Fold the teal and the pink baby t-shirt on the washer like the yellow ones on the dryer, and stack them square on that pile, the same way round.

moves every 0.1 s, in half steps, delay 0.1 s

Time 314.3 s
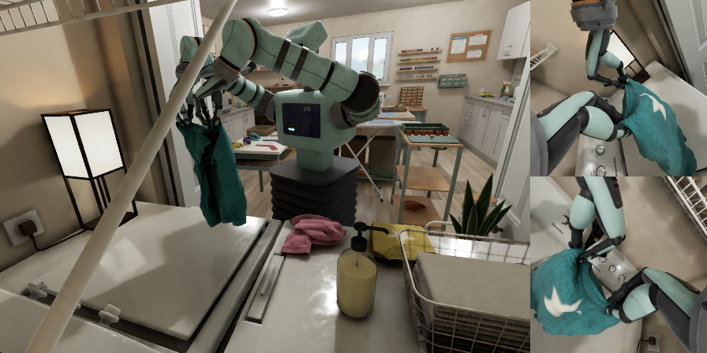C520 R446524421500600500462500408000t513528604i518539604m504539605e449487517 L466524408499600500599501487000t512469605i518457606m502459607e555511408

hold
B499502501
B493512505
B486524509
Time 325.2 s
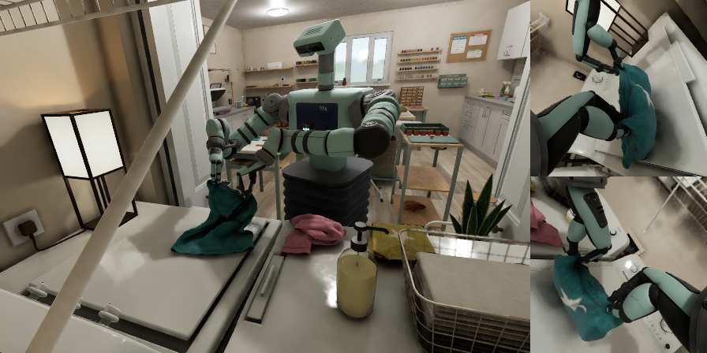C520 R456578447492597476505476403000t513529604i519540605m504539605e452575544 L480586437490597476595516528000t513468605i518456606m502458607e565540408

hold
hold
hold
R498484496 L501488491498500499500
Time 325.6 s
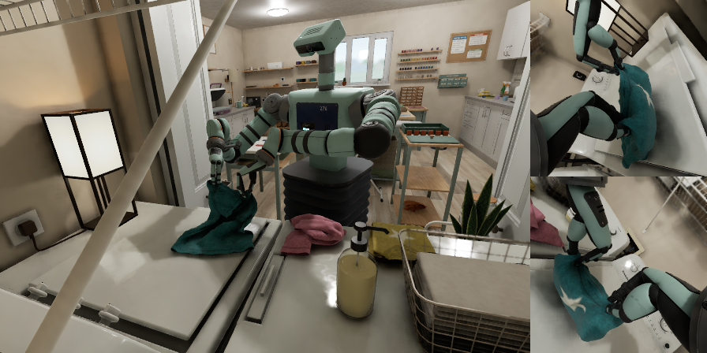C520 R456578447491597476505476403000t513529604i519540605m504539605e456580541 L480586437490597476595516528000t513468605i518456606m502458607e565540408

R494472487499502502500 L499476483496502500500
R491466480496504502500 L495470478496504500500
R489462477495504504500 L491466476496504500500
R487458476495504504500 L490460475495504501500
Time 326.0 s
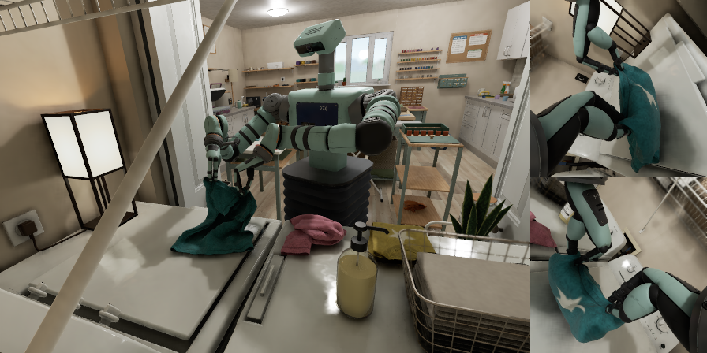C520 R454573443490596475503475403000t513529604i519540605m504539605e455577538 L478581434490596474595517526000t513468605i518456606m502458607e566537407

R484454476495506504500 L486456473495504501500
R481450474493506503500 L484454469495506501500
R477450472493506503500 L481454470495506501500
R476448471493506503500e497472467 L478450470493506503500
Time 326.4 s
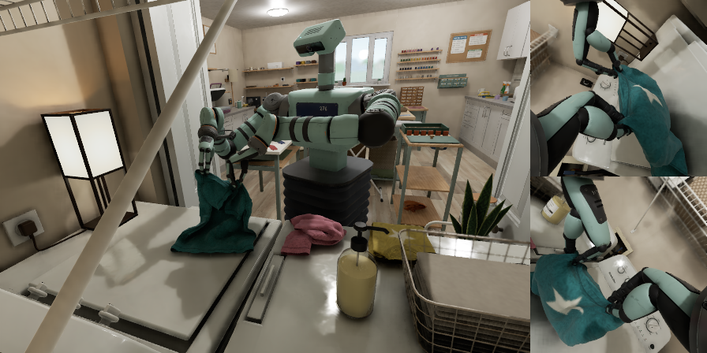C520 R449564437487595472500471404000t513529604i519540605m504539605e453572532 L474572428487595471596519521000t513467605i518456606m502458606e566532407

R475446473492506505500 L477450469493506503500
R472446476492508505500 L474450470492508502500
R471446478491508504500 L471450471491508504500
R469446478490508505500 L468450471492508505500
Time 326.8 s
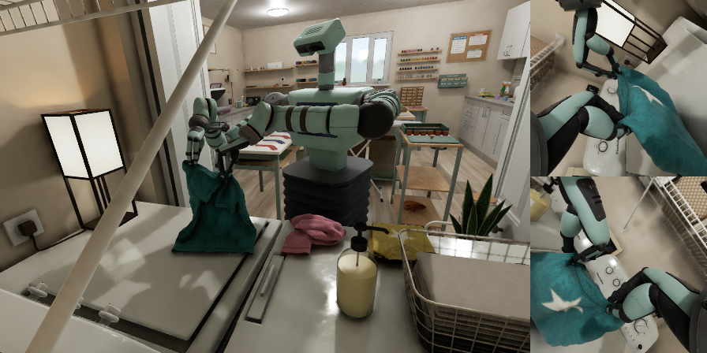C520 R443554431483593468496467406000t513529604i519540605m504539605e452566526 L467562421483593466596522514000t513467605i518456606m502459606e565527407

R465448481490510508500 L466452475492510505500
R464450483490512508500 L464454475491510506500
R463450484489512507500 L461456476491510506500
R462452486489510507500 L460458478490510505500
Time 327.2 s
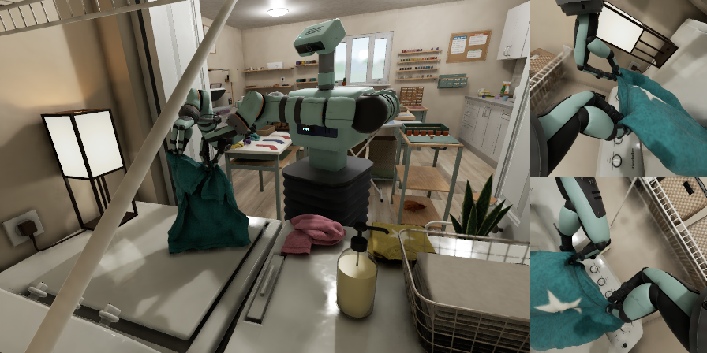C520 R435544426477590464490461408000t513529604i519540605m504539605e451559521 L458552415477590463596527506000t513467605i518456606m502459606e562523409

R460454489490510508500 L460458480490510505500
R460456492491510506500 L461462483491508506500
R462460493491510506500 L460464485493508507500
R463462496491508506500 L463468487492508505500
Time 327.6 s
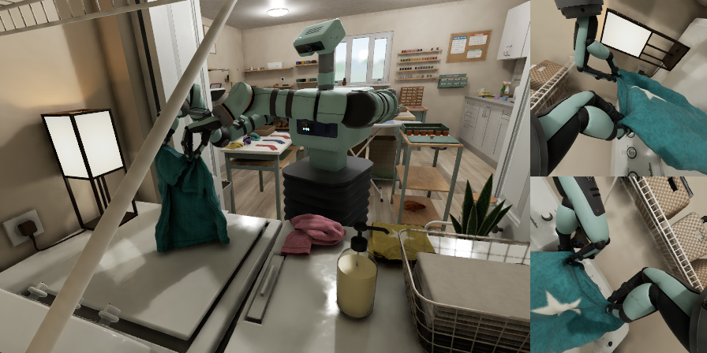C520 R426536423471587460486455412000t513529604i519540605m504539605e450554518 L449544411471586459595531498000t513467605i518456606m502459606e556521412

R464464497491508506500 L465472488492508505500
R468468499491508506500 L467474489492506505500
R469470500492508505500 L470478491495506504500
R473474502495506504500 L475482494495506504500
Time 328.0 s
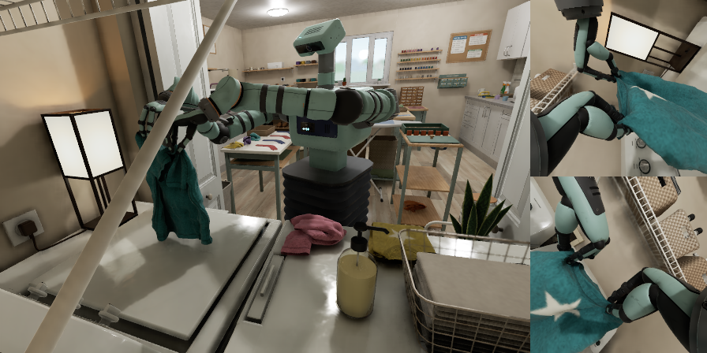C520 R418531422466584458483450415000t513529604i519540605m504539606e449550517 L440538409466583456594533491000t513467605i518456606m502459606e550519417

R480478502495504504500 L480484495
R489482503
R498486503498502503500 L501494498499500502500
hold
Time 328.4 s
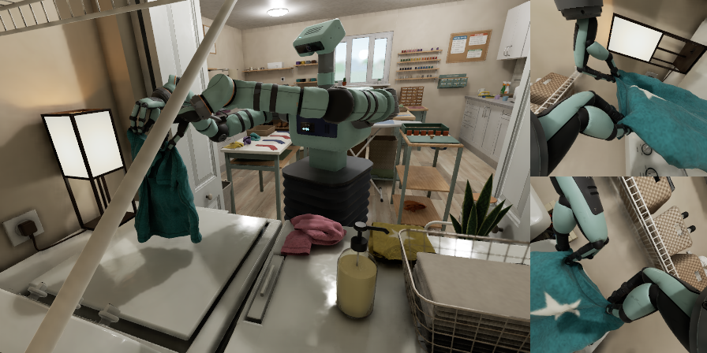C520 R413528422463582457481448417000t513529604i519540605m504539606e449548517 L435536408464582456593534488000t513467605i518456606m502459606e546518421

hold
B500500501
B503496510
B508488525
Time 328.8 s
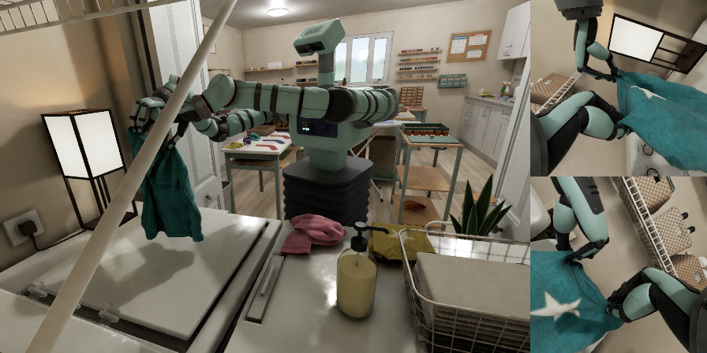C520 R414528422463582457482448417000t513529604i519540605m504539606e449548517 L436536407463582456593535488000t513467605i518456606m502459606e546518421

R497494501 B513480541
B517474554
B520470562
B521469564
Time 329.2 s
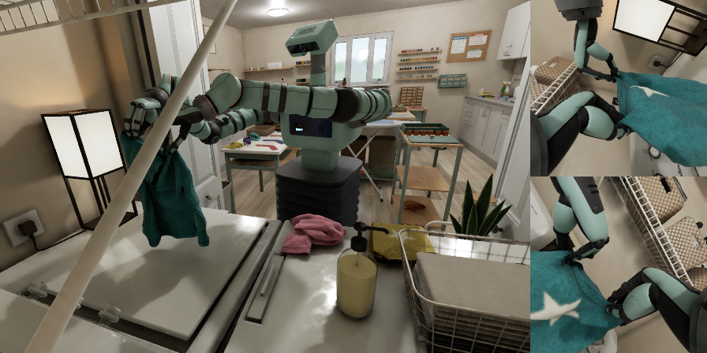C520 R418528403469582452493448415000t513529604i519540605m504539606e441548505 L442536393470582451594535501000t513467605i518456606m502459606e548519421

B520471562
L511496500500500500500 B518474554
B514480542
B508488526
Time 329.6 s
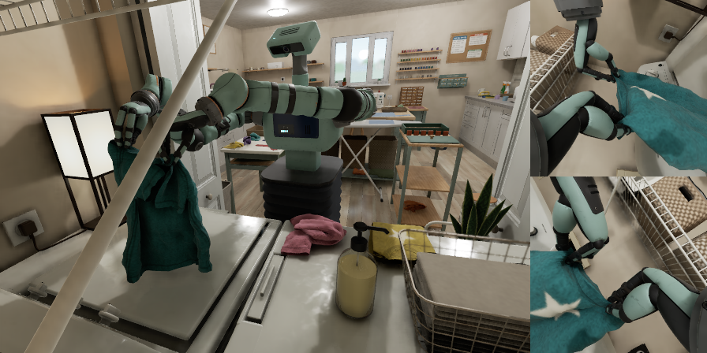C520 R425528381478582448508448415000t513529604i519540605m504539606e431548484 L450536375479582446592535517000t513467605i518456606m502459606e552519422

hold
L513494507
hold
hold
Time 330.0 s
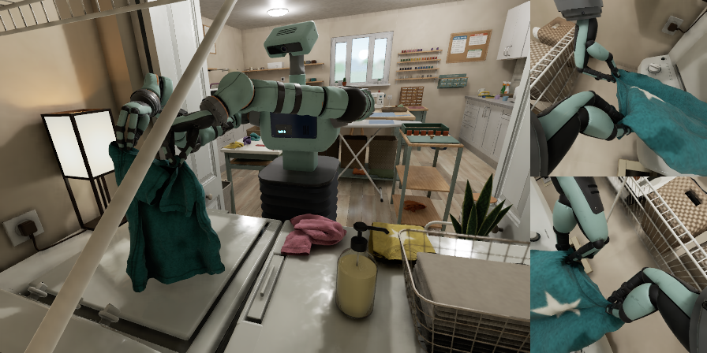C520 R428528378479582447511448415000t513529604i519540605m504539606e429548479 L454536372480582446592535520000t513467605i518456606m502459606e554518422

hold
hold
hold
hold
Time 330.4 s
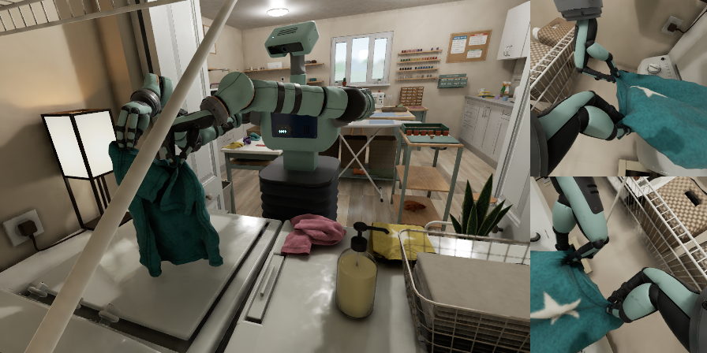C520 R428528378480582447510448415000t513529604i519540605m504539606e429548479 L453536372481582446592535520000t513467605i518456606m502459606e553519422

hold
hold
R504496502500500500500 L505496503
L503498503500500500500
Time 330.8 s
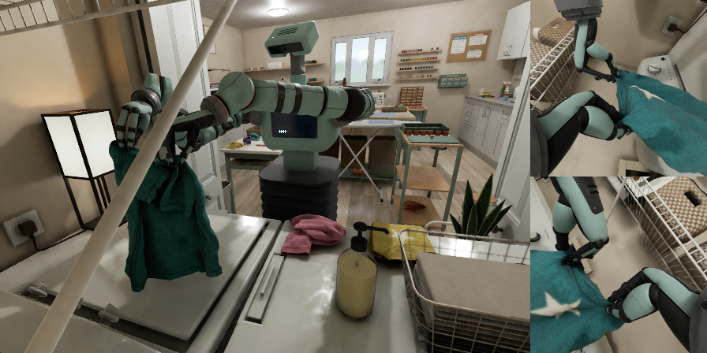C520 R428528378480582447510448415000t513529604i519540605m504539606e429548479 L454536372480582446592535520000t513467605i518456606m502459606e553518422

hold
L503498500
R493494501498500501500 L496500498
R482498497 L486502496
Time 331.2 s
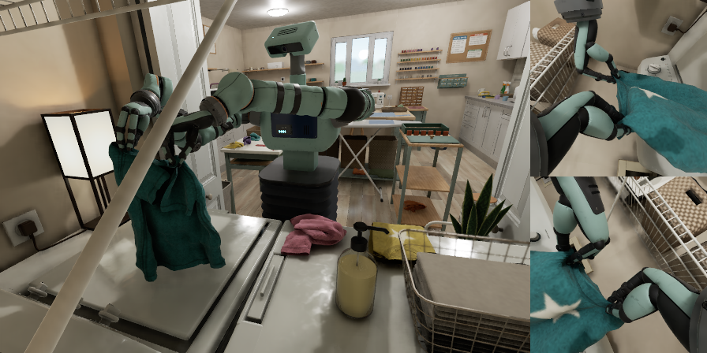C520 R428529378480582447510448415000t513529604i519540605m504539606e429548479 L453536372480582446592535519000t513467605i518456606m502459606e553519422

R472500494496500501500 L479506496498500501500
R469502494 L475510494
R471506495496500501500 L475512494498498501500
R475506497 L478514498497498503500
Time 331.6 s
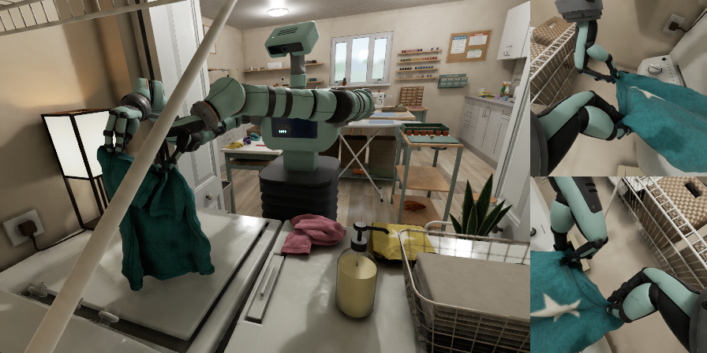C520 R422530376480581446511447416000t513529604i519540605m504539606e428547480 L447538370480581446591536519000t513467605i518456606m502459606e546520425

R482510499496500501500 L482516499
R491512502494500502500 L490518500497500500500
R499518508495500504500 L498522504496500501500
R506524513495500504500 L506528508
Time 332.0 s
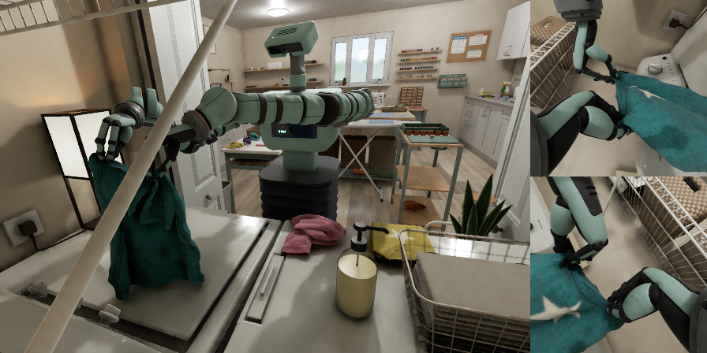C520 R418534375479580443511444418000t513529604i519540605m504539606e427549481 L443543370479580444591537519000t513467605i518456606m502459606e540521430

R511530520494500502500 L510532512497500503500
R513534526494500502500 L512536518494500502500
R513534528496500501500 L513536523494500502500
R512532531496500501500 L514536524494500502500
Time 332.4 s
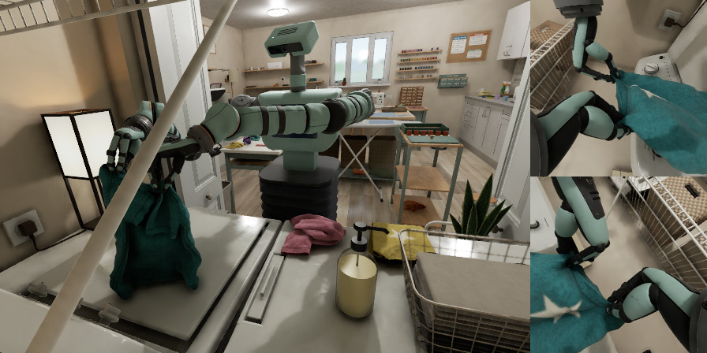C520 R419542379477577441512442420000t513529604i519540605m504539606e426557486 L443550372478577441591539517000t513467605i518456606m502459606e543526427

R513530536496500501500 L515536529
R516530539496498501500 L515534532498500501500
R518530542497498503500 L518532535498500501500
R521530545497500503500 L520532538496500501500e521528491
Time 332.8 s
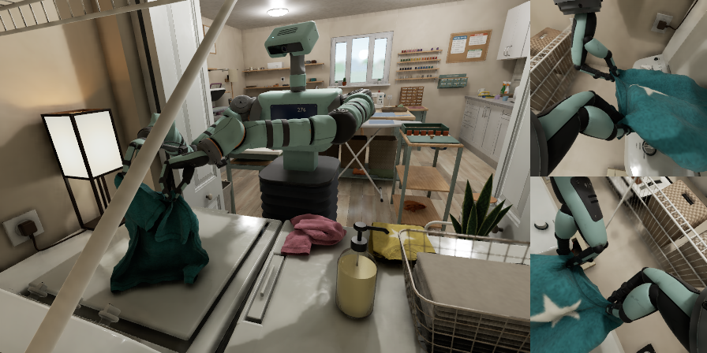C520 R422549387477575438513439422000t513529604i519540605m504539606e425567493 L446558379477576439590541516000t513467605i518456606m502459606e549533424

R520530548 L520532541496498501500
R522528549496500501500 L519532543
R522528549 L521532545498500501500
R522530549497498503500 L522532544496500501500
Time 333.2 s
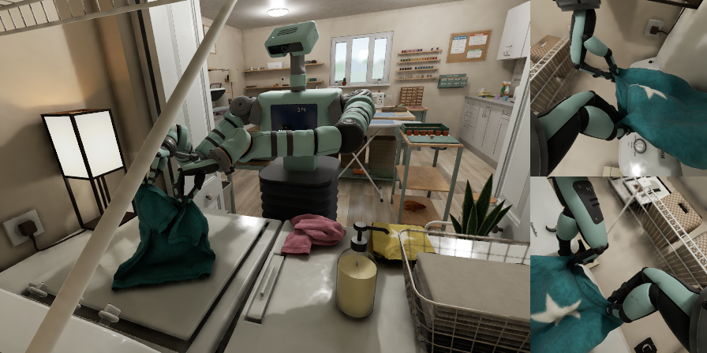C520 R426556397476573436513437423000t513529604i519540605m504539606e426576503 L449566388476574437590542515000t513467605i518456606m502459606e554540422

R522532549497498503500 L521532542496500501500
R520532548496500501500 L518534542
R519532546e519538546 L518534542497500500500
R519532546497498500500 L518534539496498501500
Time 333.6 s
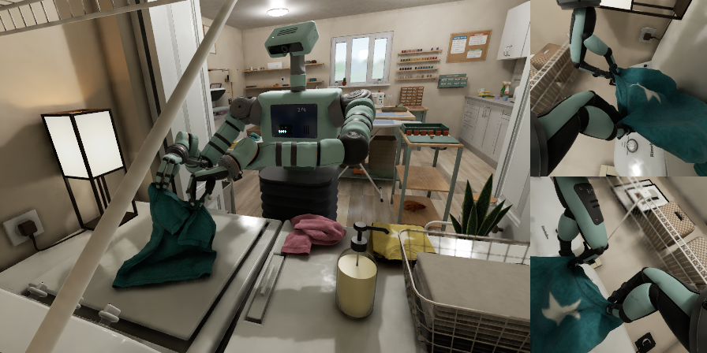C520 R429564407475571434514435425000t513529604i519540605m504539606e428585514 L452573397475572435589543514000t513467605i518456606m502459606e558549423

R521532545497498503500 L519534536
R519532543497500503500 L517536537497500500500e512530508
R519532543496500501500 L517536537496500501500e510530510
R519530543 L519534536
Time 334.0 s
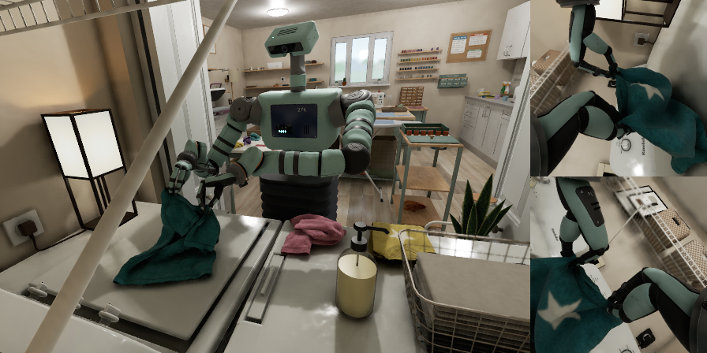C520 R433572416475569433514434426000t513529604i519540605m504539606e432592524 L456581405475570433589544513000t513467605i518456606m502459606e561557425

R518528542498500501500 L518532535497500500500
R518528542497500503500 L516532536497500500500
R518526542 L516530536497500500500
R517524540497498500500 L516526533496498501500
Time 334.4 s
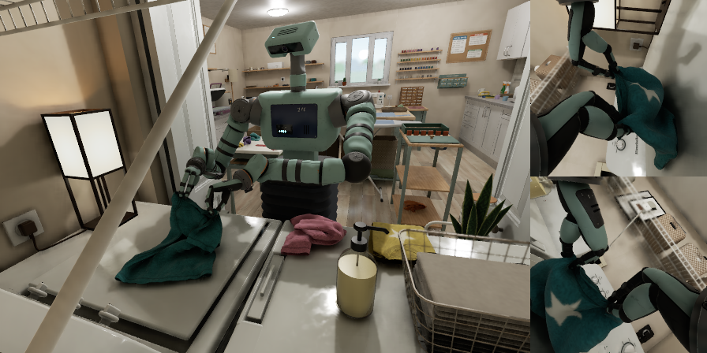C520 R436579425474568431515432428000t513529604i519540605m504539606e437597536 L458588413474568432588545512000t513467605i518456606m502459606e563564428

R517522540496498501500 L516524533
R516520539 L516524533e506520511
R517518537498500501500 L517522530497500500500
R518516535 L515518529
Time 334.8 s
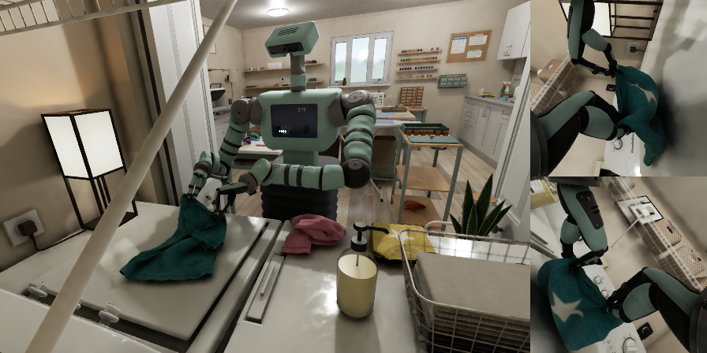C520 R439584433474566430515431429000t513529604i519540605m504539606e442599546 L461594421474566430588547511000t513467605i518456606m502459606e564570431

R516514533498500501500 L514516527497500500500
R513512533 L514516527
R514510530497498500500 L514516524
R513510528 L513512523497498500500
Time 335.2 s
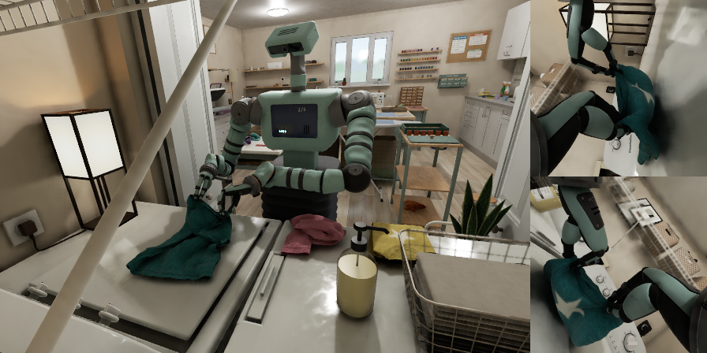C520 R442588440473565429516430430000t513529604i519540605m504539606e446600555 L464597427473565429588547510000t513467605i518456606m502459606e566575434

R511508527498500501500 L511510520
R512506524498500501500 L509510518
R510502515 L509508511
L505502503
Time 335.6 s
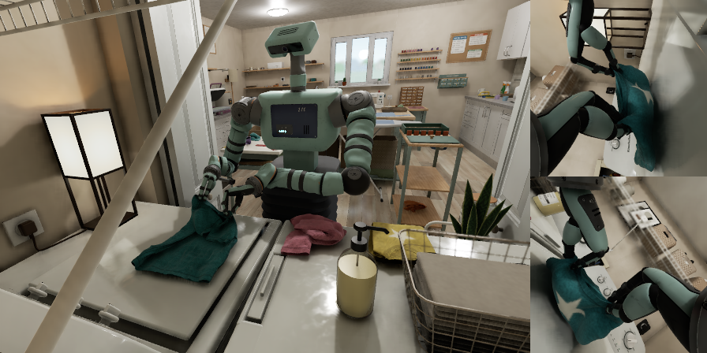C520 R443591445473564428516430431000t513529604i519540605m504539606e450600562 L465600431473564428587547510000t513467605i518456606m502459606e567579436

hold
R501496502
hold
R503500507 L506500501
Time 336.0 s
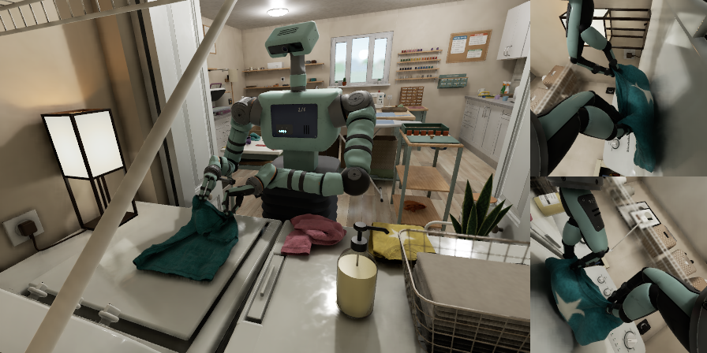C520 R444591445473564428516430431000t513529604i519540605m504539606e450600562 L465600432473564428587547510000t513467605i518456606m502459606e567579437

R507512512 L508504507
R508518517 L508508509
R509520518 L508508509e501502502
R509522518 L508508509
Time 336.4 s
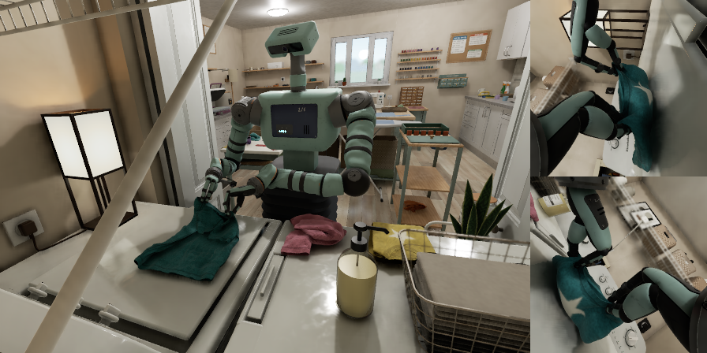C520 R444595447473564428516430431000t513529604i519540605m504539606e452599565 L466601433473564428587547510000t513467605i518456606m502459606e567580438

R508522517 L508508509
R508522517 L508508509
R510520515 L508508509
R508514514 L508506509
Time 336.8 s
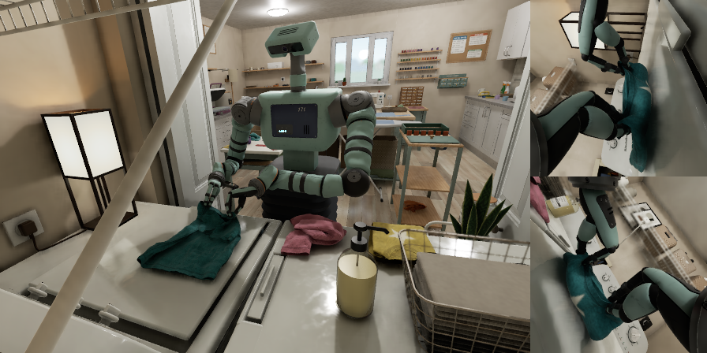C520 R445600450473564428516430431000t513529604i519540605m504539606e455599569 L467603436473564428587547510000t513467605i518456606m502459606e567581439

hold
R504498505
hold
hold
R505496506t502521492i497486493m500494496 L504498502t502477489i498516493m502508495
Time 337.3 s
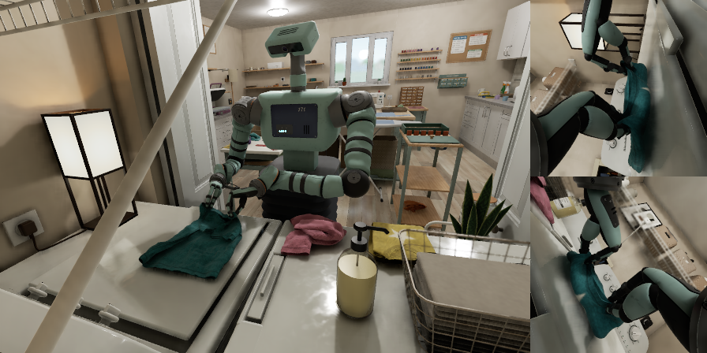C520 R446602452473564428516430431000t513529604i519540605m504539606e456598571 L467604437473564428587547510000t513467605i518456606m502459606e568582439

R506496511t500507497i499502499m499507499 L506498508t500493496i500501498m501495499
R507496512t500490500i500518501m500521500 L506498511t499513499i500485500m500479501
R508496514t499484500i500522500m501524500 L507498512t499520500i499481500m499479499
R508496514t499481501i499522499m501518500 L507496515t499522500i499479499m500482498
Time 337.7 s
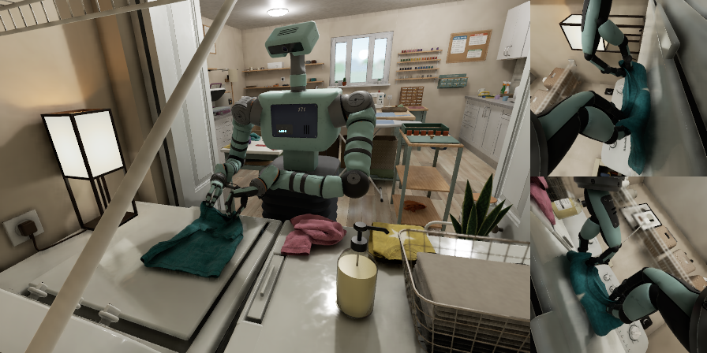C520 R447602454473564428516430431012t513526604i518550606m503552605e457598573 L468604438474564428588547510012t513472604i519449606m504446607e568583440

R508496514t499490501i499512500m501510500 L508496517t500512500i499489499m500492498
R508496517t500496500i499504500m500504500 L509496518t500504500
R508496517m500501500 L509496518
R508496517i500499500 L509496518t500499500i500501500e500502503
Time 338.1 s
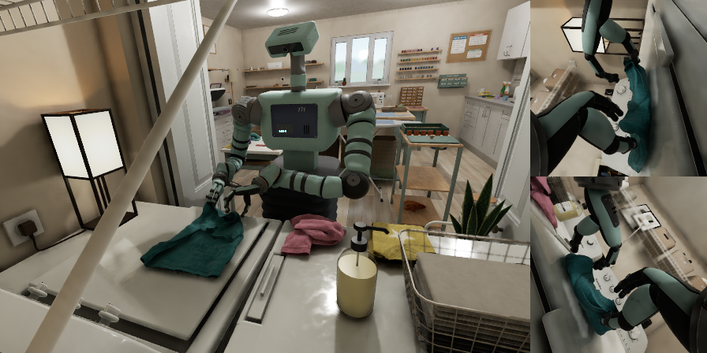C520 R448602457473564428516430431040t513513604i517566605m504566605e458596576 L470604442474564428588547510041t513488605i517434605m503434605e568585442

R508496517 L509496521
R508496517 L512494521
R509494518 L515494522
R511494520 L516492523
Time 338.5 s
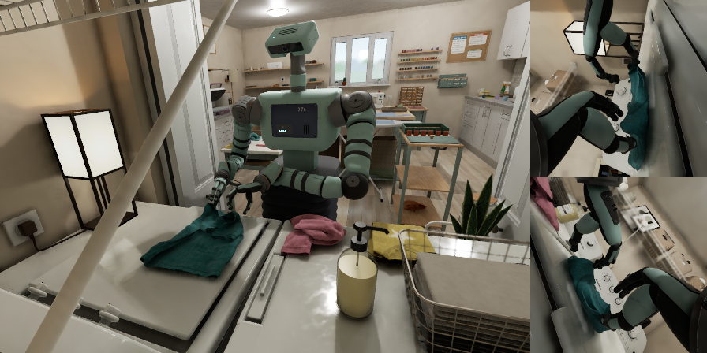C520 R449602460473564428516430431040t513513604i517565605m504566605e460595580 L472604446474564428588547510040t513487604i517435605m503434605e569586443

R511494520 L517492525
R510494522 L518490526
R510494522 L518490526
R510494522 L520490528
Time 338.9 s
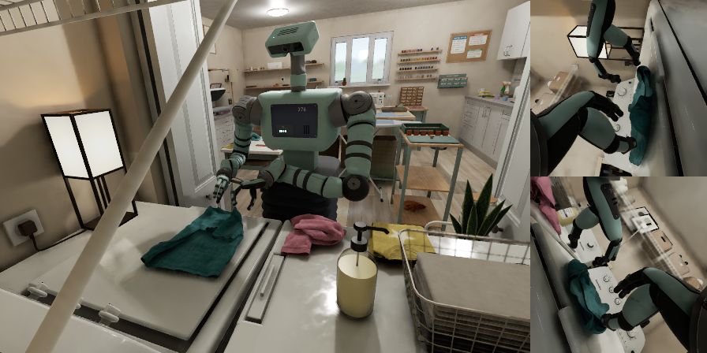C520 R451601465473564428516430431040t513513604i517565605m504566605e462593584 L475602452474564428588547510040t513487604i517435605m503434605e570589446

R512494521 L521490527e506508508
R507496512 L515492516e504504502
hold
hold
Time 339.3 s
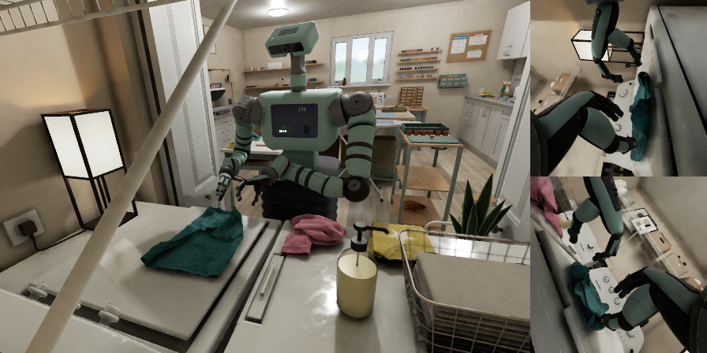C520 R453601469473564428516430431040t513513604i517565605m504566605e464590588 L478601456474564428588547510040t513487604i517435605m503434605e572591448

hold
hold
hold
R504498499 L503498500
L504498499
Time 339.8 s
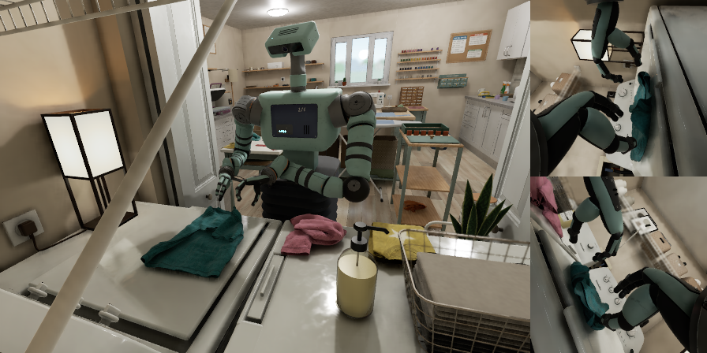C520 R452601468473564428516430431040t513513604i517565605m504566605e464590588 L478601456474564428588547510040t513487604i517435605m503434605e572591448

hold
L502498499
hold
R502496499t500503500i500497500m500497500 L502496499t500497500i500502500m500502500
R502492493t500504500m500499500 L502492493t500495500i500505500m500504500
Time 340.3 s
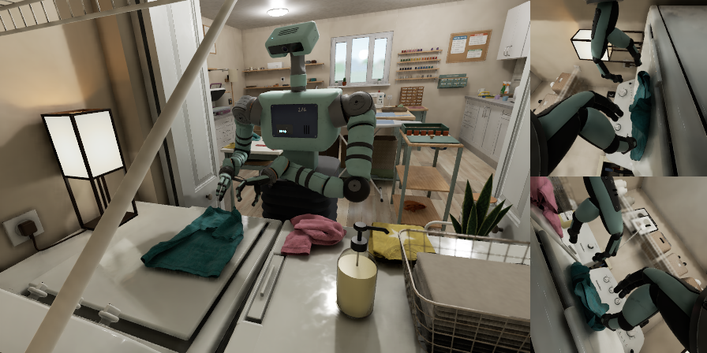C520 R453601468473564428516430431040t513513604i517565605m504566605e464590588 L478601456474564428588547510040t513487604i517435605m503434605e572591448

R500488487t501512499i500493499m500496499 L503486488502502499500m500504500
R499488483t500501500i500498500m500499500 L503482482505502496500t500498500i500501500m500500501
R499486480i500501500m500499500 L502480478505500496500t501490498i500505499m500503500
R499486480 L502480473505500496500t500498500i500501500m500501500
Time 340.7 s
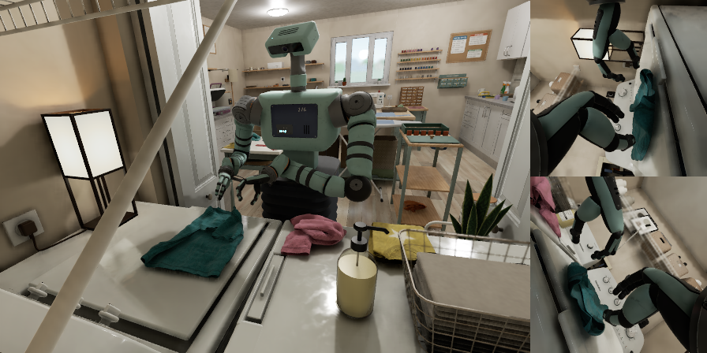C520 R452599466473564428516430431028t513520604i517560605m504562605e463592586 L478599453474566429588546510032t513483605i517439605m503437605e573590446

R498484478503498500500 L502480470503500495500t500492498i500506499m500504499
R498482476 L502480470503500495500t499504501i500498501m500501500
R499484473 L502480468505502496500e503478475
R499484470503500500500 L500482462506502495500e505472471
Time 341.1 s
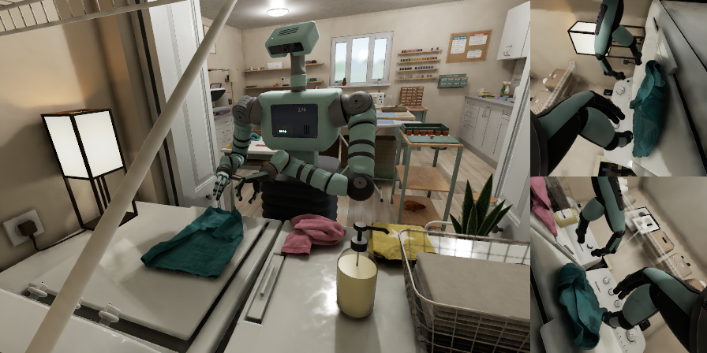C520 R452596461474565429517431430033t513516604i517562605m504562605e460595580 L479595447477569432590542511023t513477604i517443605m504440605e573587443

R498484468506498501500 L500486459508502494500e506472472
R498484466510496500500 L499490454509504492500e508468468
R501484463516496497500 L497494451512506490500e510464464
R503484462520496497500 L496492447514506489500e511458463
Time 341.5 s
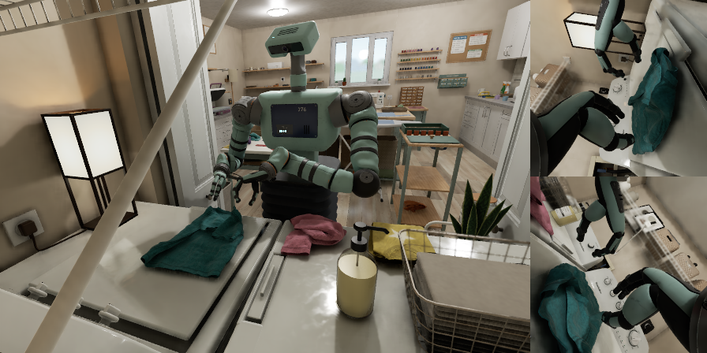C520 R451594454475568431518434427034t513516604i517563605m504562605e454598571 L478593438479574436592537512029t512481605i517440606m503440605e575581436

R503484459520496497500 L496490444515508490500e511452463
R506486459520494497500 L496492444515508490500e510450464
R507486461522494495500 L495492443515508490500e507450467
R508486465523494497500 L493492444515508490500e502450470
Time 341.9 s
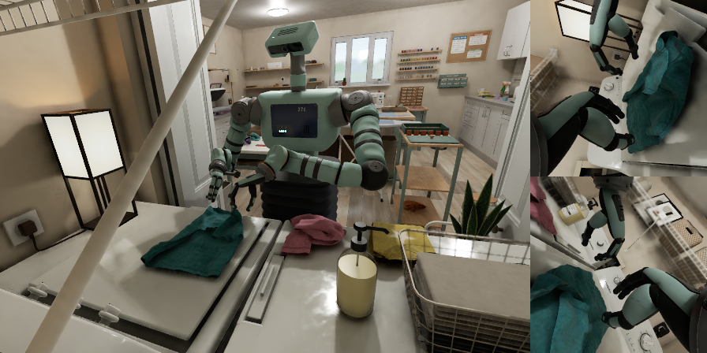C520 R451592445479579442519445419034t513516604i517563605m504562605e445599555 L477593426482582446596528510029t512481605i517440606m503440605e577571428

R508490468523494497500 L492494445515508490500e499450473
R507494471522496495500 L492496445515508490500
R507496474523496494500 L492498448514508492500
R508494475524494491500 L491500451512508493500
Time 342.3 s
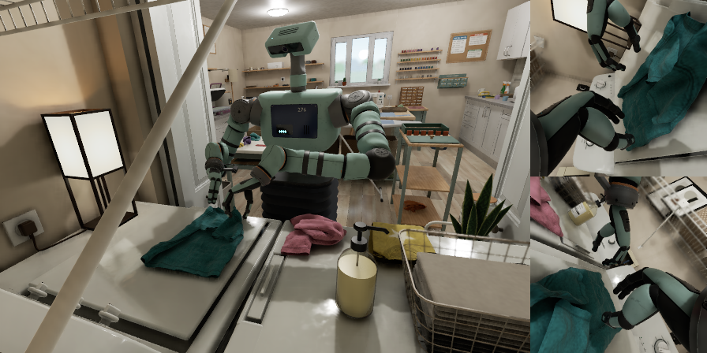C520 R453591437484588456521459411034t513516604i517563605m504562605e438597539 L475592414486589457598519507029t512481605i517440606m503440605e577560422

R508496478524494491500 L491504453512510493500
R507496479523496494500 L492506455512510493500
R508496481522496495500 L492506455511508491500
R509498483521496494500 L492506458511508491500
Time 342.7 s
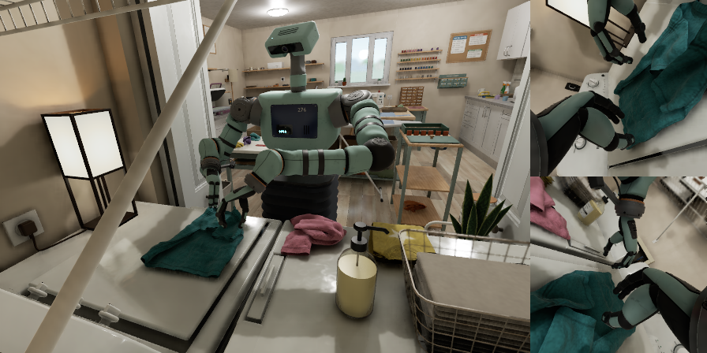C520 R454591433490596472522475406034t513516604i517563605m504562605e433593525 L472594403489594467599513502029t512481605i517440606m503440605e574553420

R507500484518496493500 L493508462511508494500
R507502487516496495500 L494508467509506495500
R508502488516496495500e501486466 L493506469508506494500
R508500491516496495500 L494508474508506494500
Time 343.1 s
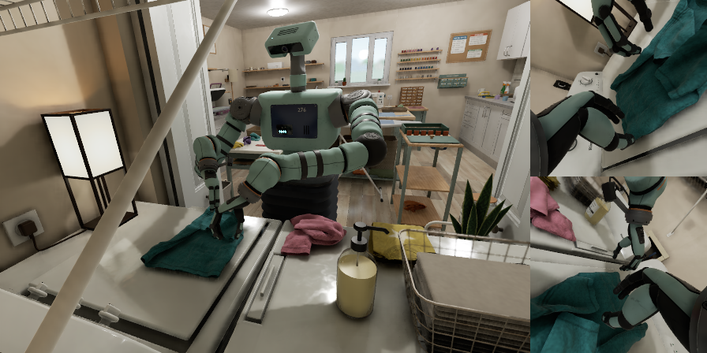C520 R456592429495599486525488404034t513516604i517563605m504562605e431588516 L470596394492597476600507497029t512481605i517440606m503440605e568549420

R508500494513498494500 L496508473506506495500
R508500494512498496500 L497506477505504496500
R506500495510498497500 L496504483505504496500
L500502490
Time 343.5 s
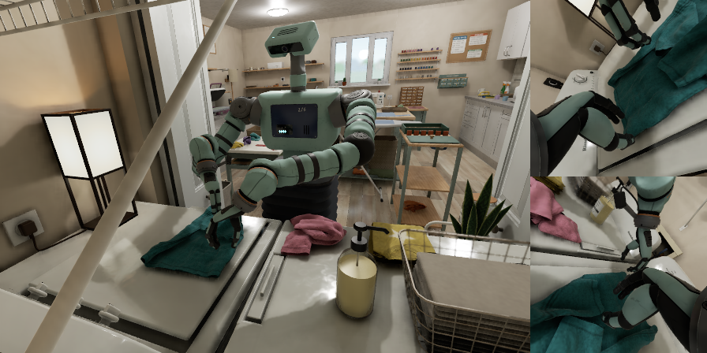C520 R457593427500600497526498404034t513516604i517563605m504562605e431585511 L469599388495598481600504493029t512481605i517440606m503440605e561549422

hold
hold
hold
hold
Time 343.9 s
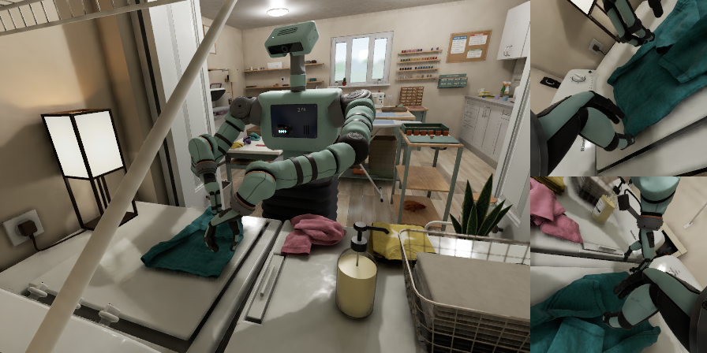C520 R457593427500600500527500404034t513516604i517563605m504562605e430585510 L469599387496598483600503492029t512481605i517440606m503440605e558549423

hold
L504496505
L504496505
hold
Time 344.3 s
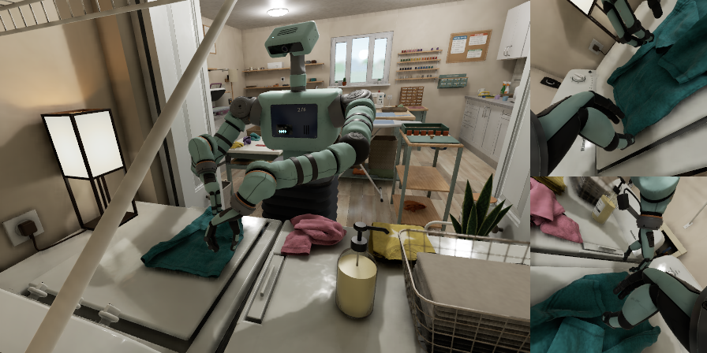C520 R457593427500600500527500404034t513516604i517563605m504562605e430585510 L469599387496598483600503492029t512481605i517440606m503440605e559549423

hold
R503500500500494500500t500502500i500498500 L503500503
R504504499500488500500t501510499i500494499m500497500 L500504503
R504506499500484500500t500503500i500498500m500499500 L500506503500502500500
R506508501500480500500t501511498i500493499m500496499 L500506503
